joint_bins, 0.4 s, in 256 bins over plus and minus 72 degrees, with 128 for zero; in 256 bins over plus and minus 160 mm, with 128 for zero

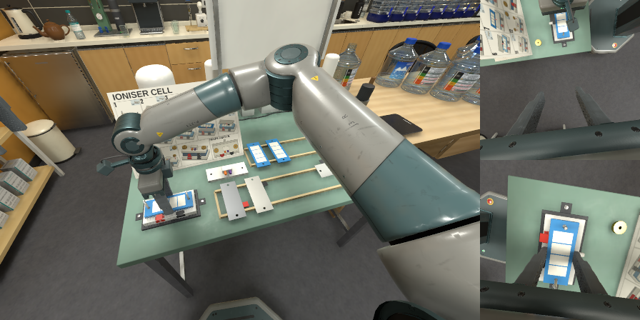R joints 100 -7 -104 96 -81 74 1, 467 170 842, 0 0 -100, 99 15 0, 55. L joints 133 65 -104 110 -64 107 -34, 472 403 1115, 0 0 -100, -99 -15 0, 66. Torso joints 608. Base. Camera 135 -8 1335, 70 -9 -71, -13 -99 0

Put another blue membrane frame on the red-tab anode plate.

128 128 128 129 127 128 129 129 128 128 128 128 128 128 128 132 128 128 128 128
